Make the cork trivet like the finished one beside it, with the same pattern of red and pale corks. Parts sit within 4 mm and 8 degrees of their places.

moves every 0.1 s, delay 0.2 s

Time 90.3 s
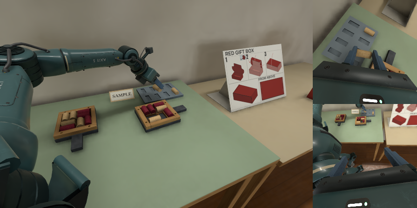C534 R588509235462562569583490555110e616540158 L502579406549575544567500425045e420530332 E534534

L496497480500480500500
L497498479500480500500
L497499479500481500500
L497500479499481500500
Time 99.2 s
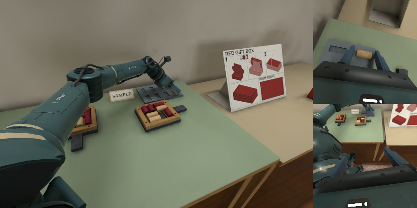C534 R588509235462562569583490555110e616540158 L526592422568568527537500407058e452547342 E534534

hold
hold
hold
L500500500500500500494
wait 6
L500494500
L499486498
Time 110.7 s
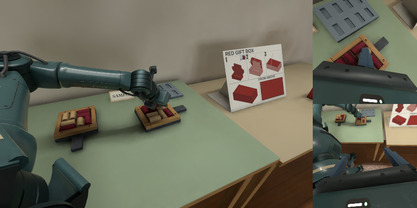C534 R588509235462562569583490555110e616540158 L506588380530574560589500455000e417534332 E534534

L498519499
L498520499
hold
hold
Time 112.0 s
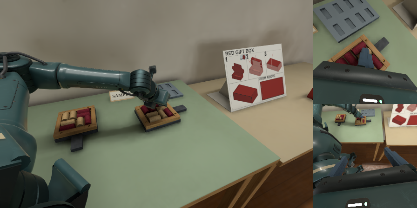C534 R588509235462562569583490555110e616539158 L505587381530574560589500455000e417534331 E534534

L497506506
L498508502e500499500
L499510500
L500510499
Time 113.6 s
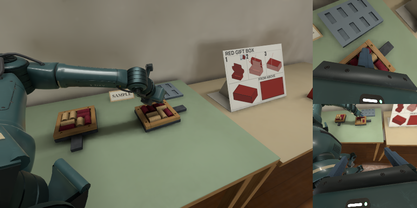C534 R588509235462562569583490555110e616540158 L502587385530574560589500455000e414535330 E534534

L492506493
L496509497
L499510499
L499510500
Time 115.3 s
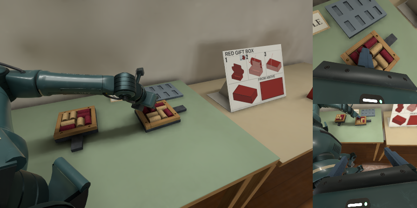C534 R588509235462562569583490555110e616540158 L495589378531574560589500455000e407537325 E534534

L489501495
L494506498
L498509499
L499510499
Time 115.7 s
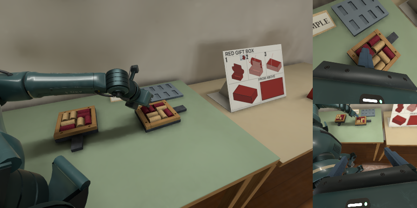C534 R588509235462562569583490555110e616540158 L490586376530574560589500455000e402539321 E534534

L499509499
L499512499
L498515499
L498518499
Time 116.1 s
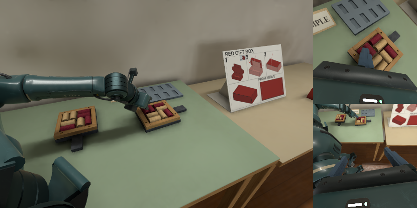C534 R588509235462562569583490555110e616540159 L489588376531573561589500455000e401540320 E534534

L498519498
hold
hold
L499507500
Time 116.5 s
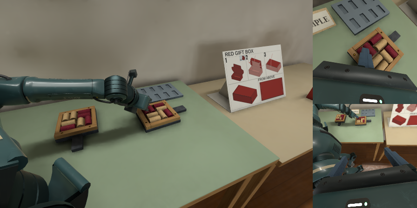C534 R588510235462562569583490555110e616540159 L489589377532572562589500455000e401540320 E534534

L501497499
L509492491
L518489482
L519494480
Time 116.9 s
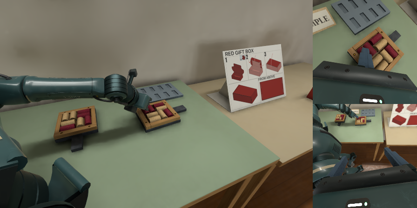C534 R588509235462562569583490555110e616540158 L489588375530574560589500455000e402539321 E534534

L515501485
L508507491
L502509496
L499509499
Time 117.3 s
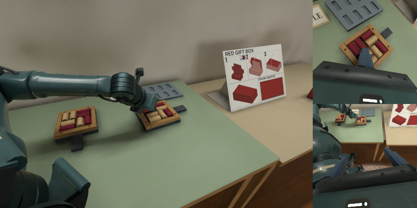C534 R588509235462562569583490555110e616540158 L496586369530574560589500455000e406538324 E534534

L499509500e501497500
L499511500e502498501
L499513500
L499515500
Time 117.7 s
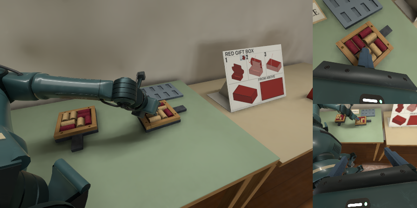C534 R588509235462562569583490555110e616540159 L496589368530574560589500455000e406538325 E534534

L498517499
L498517499
hold
hold
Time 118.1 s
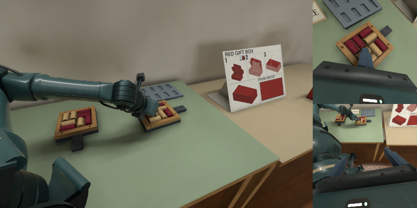C534 R588510235462562569583490555110e616540159 L497589369531572562589500455000e406538325 E534534

L499506500
L500497499
L504492493
L507489486
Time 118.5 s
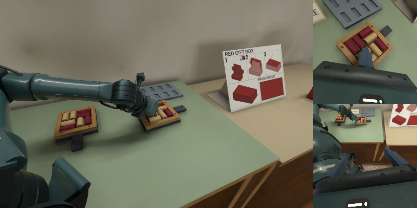C534 R588510235462562569583490555110e616540158 L496589368531573561589500455000e406538324 E534534

L508494485
L505501489
L503506494
L501509497
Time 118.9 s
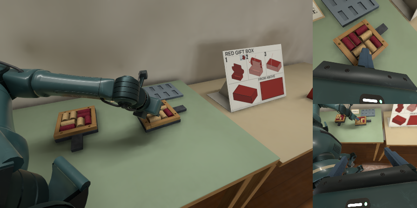C534 R588509235462562569583490555110e616540158 L499586363530574560589500455000e408536325 E534534

L500509499
L499509499
L498510499
L498513499
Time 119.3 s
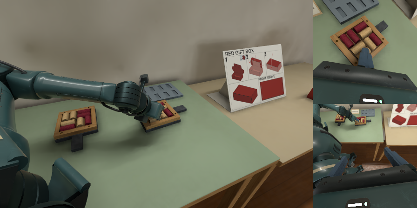C534 R588509235462562569583490555110e616540158 L499588362530574560589500455000e409537326 E534534

L498514499
L497516499
hold
hold
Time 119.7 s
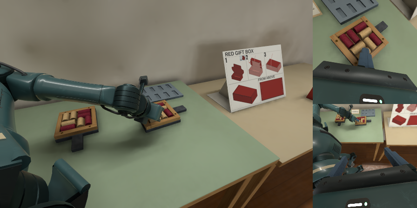C534 R588510235462562569583490555110e616540159 L499589362531572562589500455000e408538326 E534534

L499503500498500501500
L500488500499500500540
L500470500500500500540e497491497
L500456500500500500540e498487497
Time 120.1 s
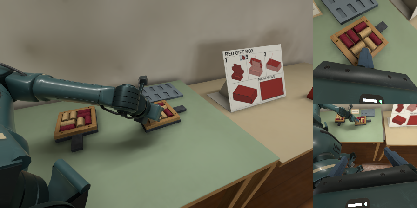C534 R588510235462562569583490555110e616540158 L499589362531572561589500455000e408538326 E534534

L500450500500500500540e499486497
L500449501500500500540
L499452501500500500540
L500458500500500501540
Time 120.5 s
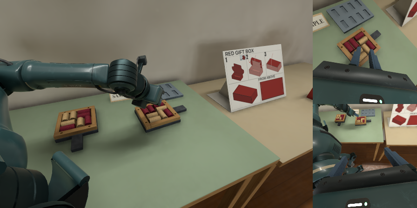C534 R588509235462562569583490555110e616540158 L499570362532572562589499455029e407533324 E534534

L500470500500500501540
L500481500500500500538
L500492500
hold
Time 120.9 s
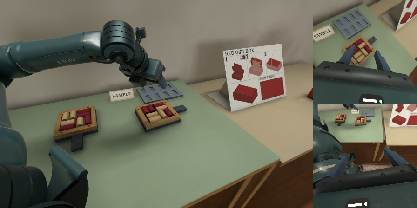C534 R588509235462562569583490555110e616539158 L499555362532572561589500454065e408529324 E534534

hold
hold
hold
hold
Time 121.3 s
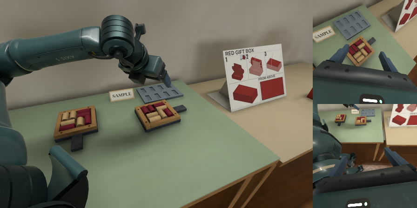C534 R588509235462562569583490555110e616539158 L499553362532572561589500454090e408528324 E534534

hold
L500501501
hold
hold
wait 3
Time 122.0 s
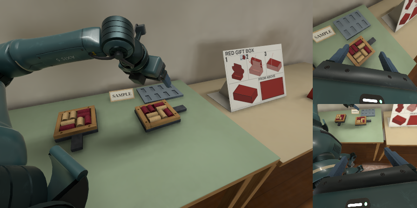C534 R588509235462562569583490555110e616539158 L499554362532572561589500454090e408528325 E534534

hold
hold
hold
hold
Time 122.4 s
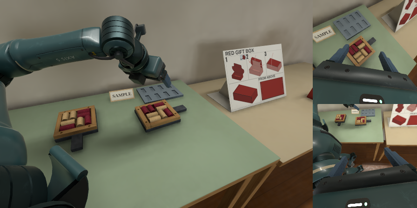C534 R588509235462562569583490555110e616539158 L499554362532572561589500454090e408528324 E534534

hold
hold
hold
hold
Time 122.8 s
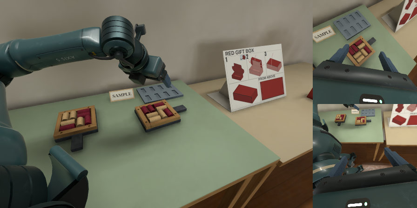C534 R588509235462562569583490555110e616539158 L499554362532572561589500454090e408528324 E534534

done
